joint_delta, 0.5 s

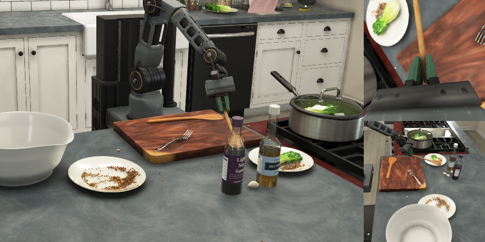R joints -13 4 119 -30 26 -115, 522 62 1040, 58 -9 -81, -43 -88 -20, 11. Torso joints 470. Camera 2032 -1020 1638, -81 49 -33, 50 86 5

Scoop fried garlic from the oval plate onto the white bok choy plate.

R470573403582547234489
